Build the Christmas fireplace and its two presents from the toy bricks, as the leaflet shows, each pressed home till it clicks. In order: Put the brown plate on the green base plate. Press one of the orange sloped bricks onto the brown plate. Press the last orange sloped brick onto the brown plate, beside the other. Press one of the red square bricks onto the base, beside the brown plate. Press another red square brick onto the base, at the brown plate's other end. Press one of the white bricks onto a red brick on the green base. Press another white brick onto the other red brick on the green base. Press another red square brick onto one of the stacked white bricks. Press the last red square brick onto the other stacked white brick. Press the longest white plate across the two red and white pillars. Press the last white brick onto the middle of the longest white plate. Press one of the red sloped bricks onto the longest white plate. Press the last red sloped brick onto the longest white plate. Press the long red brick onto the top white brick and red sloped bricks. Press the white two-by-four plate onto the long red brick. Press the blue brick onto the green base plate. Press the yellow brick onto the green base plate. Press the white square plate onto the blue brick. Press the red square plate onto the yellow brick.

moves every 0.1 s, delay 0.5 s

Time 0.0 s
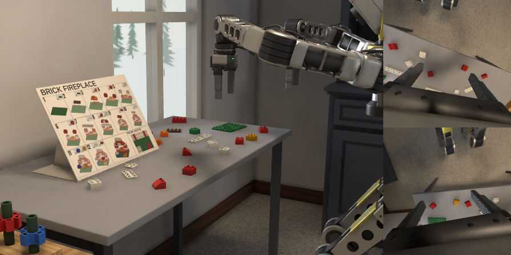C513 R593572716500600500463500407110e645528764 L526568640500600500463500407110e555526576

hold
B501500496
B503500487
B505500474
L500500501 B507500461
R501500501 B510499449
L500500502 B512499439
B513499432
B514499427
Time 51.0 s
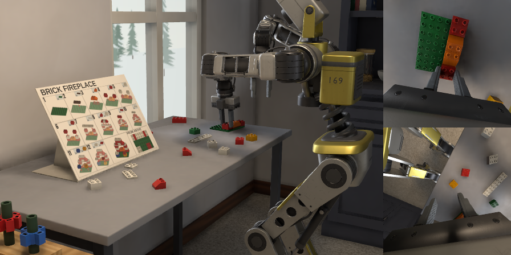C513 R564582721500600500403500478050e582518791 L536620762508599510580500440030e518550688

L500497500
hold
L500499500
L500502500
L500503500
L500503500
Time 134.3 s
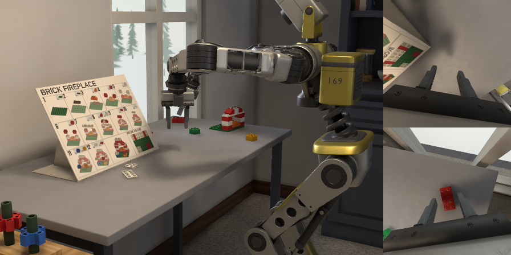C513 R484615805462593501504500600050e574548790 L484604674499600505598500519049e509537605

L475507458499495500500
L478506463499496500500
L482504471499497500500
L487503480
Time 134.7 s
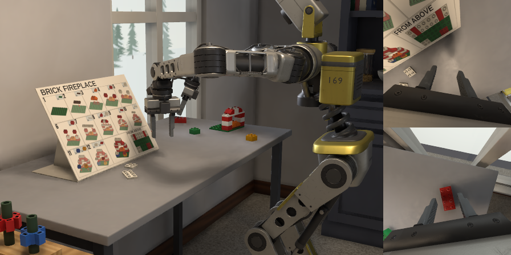C513 R484615805462593501504500600050e574548790 L472607654500600502594500533049e514539596

L493502488
L497501495
hold
hold
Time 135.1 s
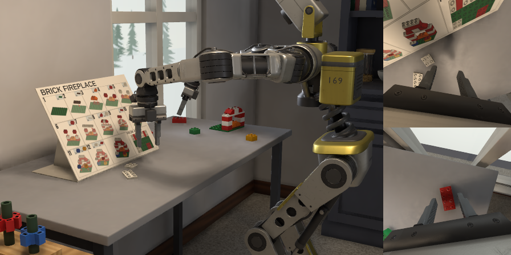C513 R484615805462593501504500600050e574548790 L463609637500600500592500539049e517541592

hold
hold
R500508500
R500515499
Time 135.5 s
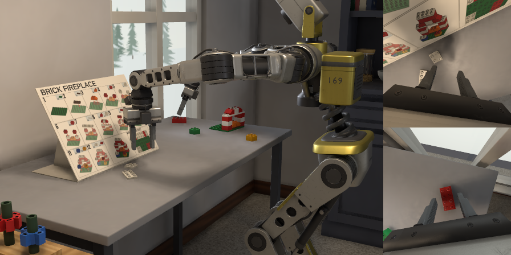C513 R484615806462593501504500600050e574548790 L461610635500600500592500539049e517541591

R500517499
R500514500
R500510500
R500506500
hold
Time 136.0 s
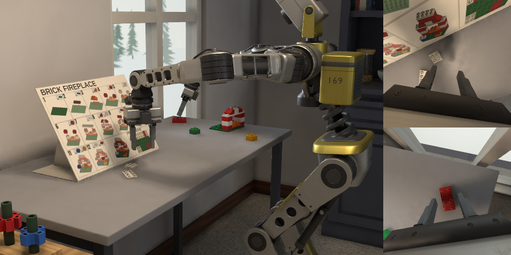C513 R484618805462593501504500600050e573550789 L461610635500600500592500539049e517541591

hold
hold
R500500500500500500460
R500500500500500500460
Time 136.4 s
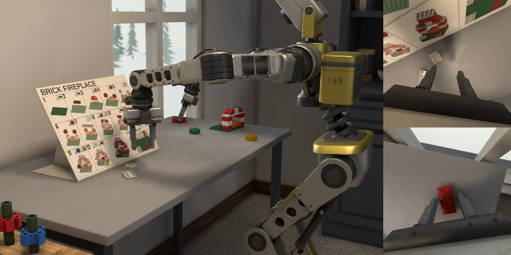C513 R484622805462593501504500600050e573553788 L461610635500600500592500539049e517541591

R500500500500500500460
R500500500500500500490
R501494500500499500490
R502482499500499500490
R507471496500497500500
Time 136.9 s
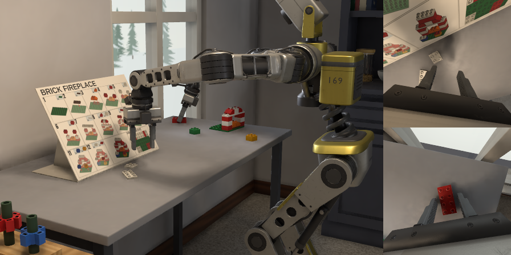C513 R484623805462593501504500600031e573553788 L461610635500600500592500539049e517541591

R517465490500494500500e523469521 Le500500500
R528466484500489500500
R536470479500485499500
R540474476500481499500
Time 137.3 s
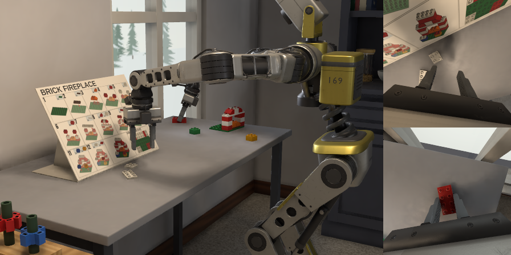C513 R484621805462593501504500600030e574551789 L461610635500600500592500539049e517541591

R542477475499476499500
R543479474499473500500
R543481473499471500500
R544483473500471499500
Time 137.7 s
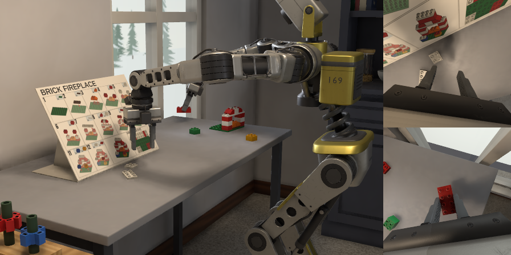C513 R493607800462592497492500600030e586538799 L461610635500600500592500539049e517541591

R545485473500473499500e533495508
R546489473499477499500e531495506
R545492474499481500500
R540500477500486500500
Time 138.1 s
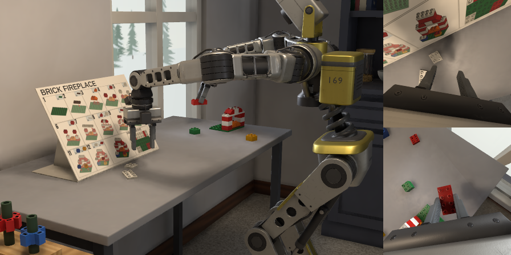C513 R511597790465593485459500591030e603534807 L461610635500600500592500539049e517541591

R532509482500491500500
R522515488500494499500
R511516494
R503512498
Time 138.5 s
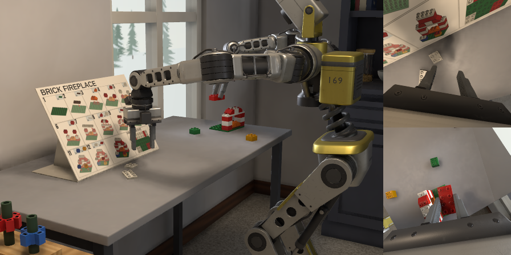C513 R530592779473593474429500570030e616533810 L461610635500600500592500539049e517541591

R500506500
hold
hold
hold
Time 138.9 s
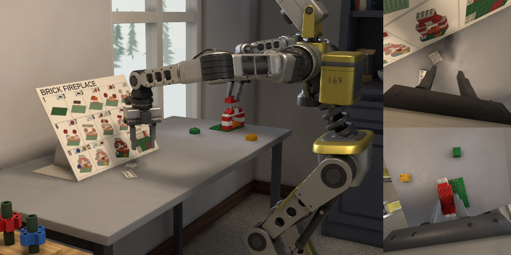C513 R542595772477593471421500561030e623536811 L461610635500600500592500539049e517541591

R500501500
R500503499499499500500
R500504499
R500503500
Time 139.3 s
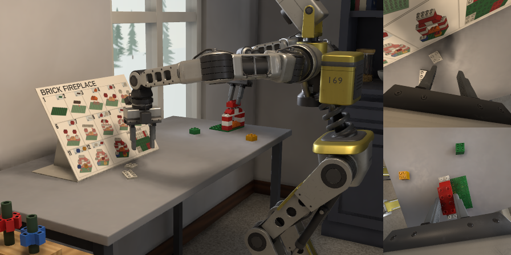C513 R543598772477593471421500561030e623536811 L461610635500600500592500539049e517541591

R500503500
R500504500
R499509500
R499514499
R500510500
